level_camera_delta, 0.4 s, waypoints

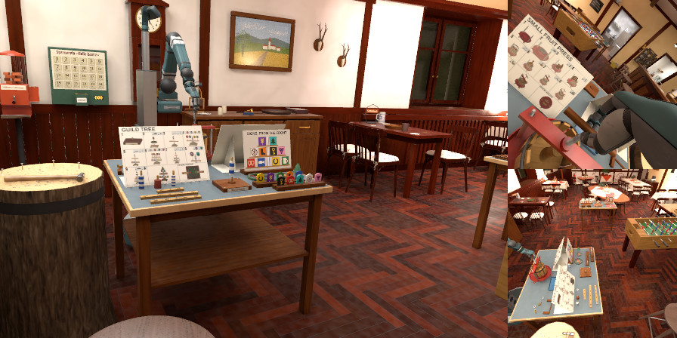R -344 221 2243, 1 100 0, 46 0 -89, 6, tips 16 36 123, 21 56 126, 5 57 125. Base. Camera 1311, 1 25 97, 100 -5 0

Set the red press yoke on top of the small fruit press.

R499500501500500500506t500496500i500505500m500505500 B500500500
